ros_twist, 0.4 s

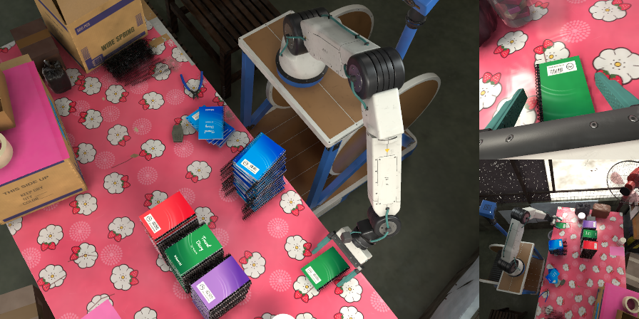R 580 561 27, 75 0 -66, 0 -100 0, 108. Camera 1046 732 1546, -27 -36 -89, -82 57 2

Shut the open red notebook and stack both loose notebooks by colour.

twist: {linear: {x: 0.005, y: -0.001, z: -0.025}, angular: {x: 0.00, y: 0.00, z: 0.00}}
gripper: {position: 0.105}
